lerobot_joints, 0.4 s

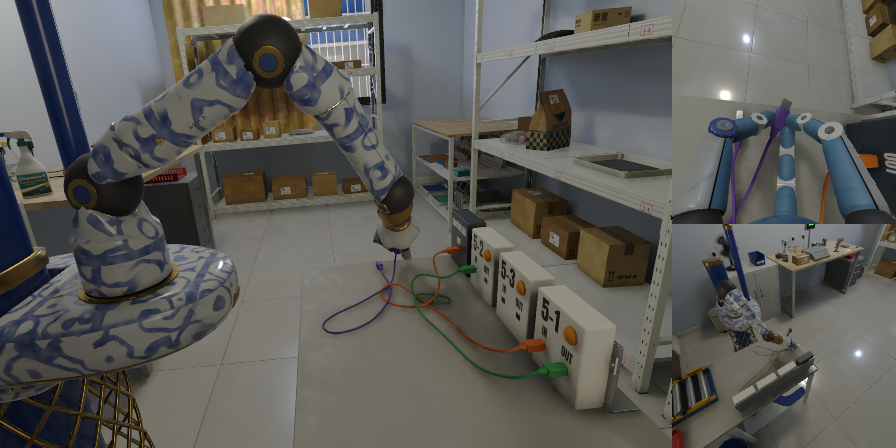R joints 11 53 25 99 55 27 -25, 576 232 846, 17 67 -72, 94 -34 -10, 9, tips 0 -20 147, 8 6 146, -3 6 142. Torso joints 538. Base. Camera 409 -656 1224, 2 95 -32, 100 -5 -8
{"j1.pos": 11.0, "j2.pos": 53.3, "j3.pos": 24.8, "j4.pos": 99.2, "j5.pos": 55.2, "j6.pos": 27.4, "j7.pos": -25.2, "grip.pos": 6, "thumb_x.pos": 0.0, "thumb_y.pos": -20.1, "thumb_z.pos": 146.7, "index_x.pos": 8.2, "index_y.pos": 5.7, "index_z.pos": 146.3, "middle_x.pos": -3.1, "middle_y.pos": 6.4, "middle_z.pos": 142.1, "t1.pos": 538.2, "forward.pos": 0.0, "left.pos": 0.0, "turn_left.pos": 0.0}

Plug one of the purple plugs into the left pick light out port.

{"j1.pos": 9.9, "j2.pos": 51.3, "j3.pos": 24.2, "j4.pos": 100.8, "j5.pos": 56.5, "j6.pos": 25.2, "j7.pos": -22.3, "grip.pos": 0, "thumb_x.pos": 0.0, "thumb_y.pos": -5.2, "thumb_z.pos": 140.2, "index_x.pos": -6.7, "index_y.pos": -4.9, "index_z.pos": 135.8, "middle_x.pos": 5.9, "middle_y.pos": -1.2, "middle_z.pos": 135.6, "t1.pos": 538.3, "forward.pos": 0.0, "left.pos": -0.1, "turn_left.pos": 0.0}
